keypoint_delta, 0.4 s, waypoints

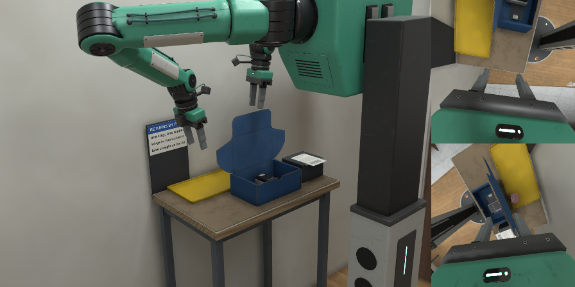R 128 383 1581, -12 99 -7, -39 2 92, 50. L -79 451 1371, 17 98 14, 60 1 -80, 60. Base. Camera 699, -1 32 95, 100 4 0

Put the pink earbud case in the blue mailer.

R478500532547499509480499449 L500500500 B500500500
